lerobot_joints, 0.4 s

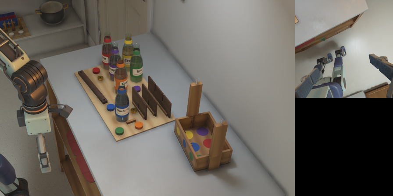R joints 35 -3 -10 127 -1 56 -45, 256 -233 307, 0 0 -100, 0 -100 0, 138. Torso joints 437. Base. Camera 311 -1120 1309, 20 71 -68, 97 -25 3
{"j1.pos": 34.9, "j2.pos": -3.3, "j3.pos": -10.5, "j4.pos": 126.8, "j5.pos": -0.8, "j6.pos": 56.3, "j7.pos": -44.9, "grip.pos": 100, "t1.pos": 436.9, "forward.pos": 0.0, "left.pos": 0.0, "turn_left.pos": 0.0}

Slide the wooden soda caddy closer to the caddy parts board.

{"j1.pos": 35.0, "j2.pos": -3.4, "j3.pos": -10.5, "j4.pos": 126.9, "j5.pos": -0.7, "j6.pos": 56.4, "j7.pos": -45.1, "grip.pos": 100, "t1.pos": 436.9, "forward.pos": 55.6, "left.pos": -54.3, "turn_left.pos": 6.1}
